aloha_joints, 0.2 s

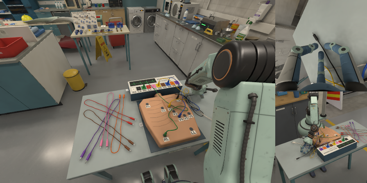R joints 25 25 105 -74 30 -65, 457 -375 46, 17 -68 -71, -18 69 -70, 20, tips 0 -18 146, 16 9 146, -16 9 147. Torso joints 186. Base. Head -13 46. Camera 56 192 587, 68 -16 -72, -22 -97 0
[0.440, 0.438, 1.840, -1.286, 0.530, -1.131, 0.14, 0.000, -0.018, 0.146, 0.016, 0.009, 0.146, -0.016, 0.009, 0.147, 0.186, 0.000, 0.000, 0.000, -0.225, 0.799]

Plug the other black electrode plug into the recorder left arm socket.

[0.452, 0.471, 1.776, -1.218, 0.556, -1.186, 0.14, 0.000, -0.018, 0.147, 0.016, 0.009, 0.146, -0.016, 0.009, 0.147, 0.186, 0.000, 0.000, 0.000, -0.223, 0.799]
